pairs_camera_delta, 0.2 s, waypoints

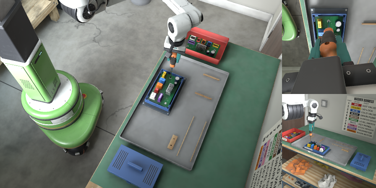R 154 -169 1243, 2 48 88, 96 23 -14, 31. Base. Camera 1187, -1 -51 -86

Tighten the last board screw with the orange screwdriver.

position x=-1 y=+2 z=+3 rotation rx=-0.4 ry=+8.2 rz=+14.9 grip=-31 | base forward=+0 left=+0 turn_left=+0.0
